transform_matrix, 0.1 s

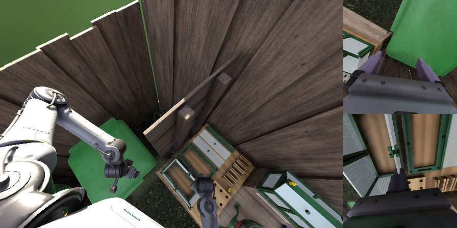R 229 -136 134, 0 -1 -100, 95 -31 0, 3. L 110 230 235, 0 0 -100, 0 100 0, 94. Base. Camera 212 28 1019, 35 19 -92, 48 -88 0
right matrix: 0.306 0.952 0.002 0.229 0.952 -0.306 -0.005 -0.136 -0.004 0.003 -1.000 0.134; gripper: 0.003
left matrix: -1.000 -0.001 0.000 0.110 -0.001 1.000 0.000 0.230 0.000 0.000 -1.000 0.235; gripper: 0.094
base: 0.000 0.000 0.000

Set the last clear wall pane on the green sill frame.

right matrix: 0.306 0.952 0.002 0.229 0.952 -0.306 -0.004 -0.136 -0.003 0.003 -1.000 0.133; gripper: 0.020
